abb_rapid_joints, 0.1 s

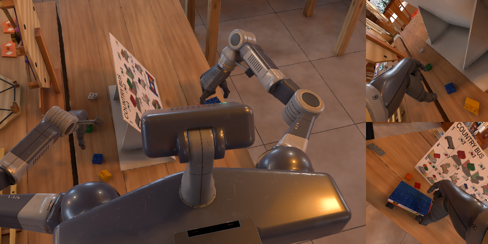R joints 32 83 -74 48 106 -95 -85, 572 -198 129, 2 -9 -100, -23 97 -9, 49, tips 16 3 124, 15 91 125, 6 43 68, -10 42 59, -22 41 53. L joints 65 90 -95 103 68 -53 35, 523 258 112, 0 0 -100, -98 18 0, 48, tips 15 -3 124, 15 -90 125, 6 -43 74, -10 -40 66, -21 -39 59. Torso joints 485. Base. Camera -319 101 1129, 63 -13 -77, -21 -98 0
T_ROB_R: MoveAbsJ [31.5,83.1,-74.0,48.4,106.0,-95.2,-84.8], vmax, fine, tool0;
T_ROB_R: g_MoveTo 48.8;
T_ROB_R: Set_thumb [16.3,3.0,123.7];
T_ROB_R: Set_index [14.9,90.8,124.7];
T_ROB_R: Set_middle [6.4,42.9,67.9];
T_ROB_R: Set_ring [-10.4,41.8,59.3];
T_ROB_R: Set_little [-22.0,40.5,53.4];
T_ROB_L: MoveAbsJ [65.5,89.9,-95.3,103.2,68.0,-52.8,35.4], vmax, fine, tool0;
T_ROB_L: g_MoveTo 48.3;
T_ROB_L: Set_thumb [15.1,-3.2,124.5];
T_ROB_L: Set_index [14.9,-90.0,125.3];
T_ROB_L: Set_middle [6.3,-43.2,74.0];
T_ROB_L: Set_ring [-9.8,-40.3,65.5];
T_ROB_L: Set_little [-21.1,-38.9,59.4];
Set_torso [485.1];
Set_base [0.0,0.0,0.0];

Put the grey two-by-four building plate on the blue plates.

T_ROB_R: MoveAbsJ [31.5,83.2,-73.9,48.4,106.1,-95.4,-84.6], vmax, fine, tool0;
T_ROB_R: g_MoveTo 48.1;
T_ROB_R: Set_thumb [17.7,3.3,124.4];
T_ROB_R: Set_index [15.2,90.0,125.1];
T_ROB_R: Set_middle [6.4,43.2,72.4];
T_ROB_R: Set_ring [-10.3,40.7,63.8];
T_ROB_R: Set_little [-21.4,40.0,57.1];
T_ROB_L: g_MoveTo 48.8;
T_ROB_L: Set_thumb [15.1,-3.4,124.5];
T_ROB_L: Set_index [14.9,-90.2,125.3];
T_ROB_L: Set_middle [6.4,-43.2,73.3];
T_ROB_L: Set_ring [-9.9,-40.3,65.4];
T_ROB_L: Set_little [-20.5,-39.0,58.6];
Set_base [-0.2,-0.1,0.0];
